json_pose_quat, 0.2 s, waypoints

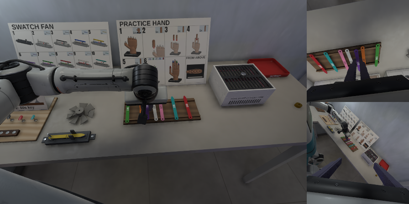R 300 -362 422, 54 56 -64, 83 -47 29, 128. L 504 161 45, 38 14 -91, -35 94 0, 12. Base. Head 17 49. Camera 145 23 516, 63 20 -75, 29 -96 0
{"right": {"position": [0.300, -0.362, 0.422], "rotation": [0.088, -0.749, -0.507, -0.418], "gripper": 0.128}, "left": {"position": [0.504, 0.161, 0.045], "rotation": [0.207, -0.176, 0.962, 0.036], "gripper": 0.012}, "base": [0.000, 0.000, 0.000], "head": [0.299, 0.849]}

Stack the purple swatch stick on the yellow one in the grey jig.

{"right": {"position": [0.300, -0.362, 0.423]}, "left": {"position": [0.496, 0.181, 0.060], "rotation": [0.208, -0.127, 0.970, 0.025], "gripper": 0.009}}
